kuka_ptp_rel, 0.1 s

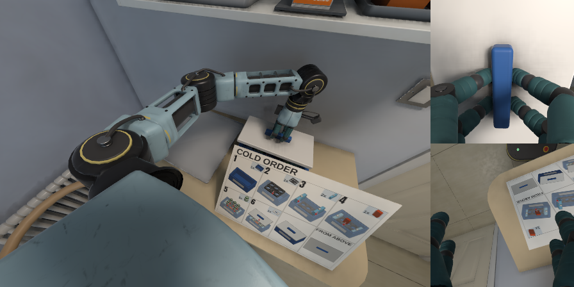R joints 116 68 -81 120 117 -113 -32, 353 -261 388, 0 0 -100, 0 100 0, 112, tips 19 -66 131, 19 66 131, -19 66 131, -19 -66 131. L joints 81 29 -79 76 -96 98 -113, 540 144 190, -7 1 -100, -94 -35 7, 13, tips 19 14 129, 19 -15 130, -19 -15 130, -19 14 130. Torso joints 782. Base. Head 46 53. Camera 107 52 624, 42 43 -80, 72 -70 0

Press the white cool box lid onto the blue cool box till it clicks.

L: PTP_REL {A1 0.01, A2 -0.11, A3 -0.01, A4 -0.07, A5 0.00, A6 0.01, A7 0.04}
L: GRIP(0.3)
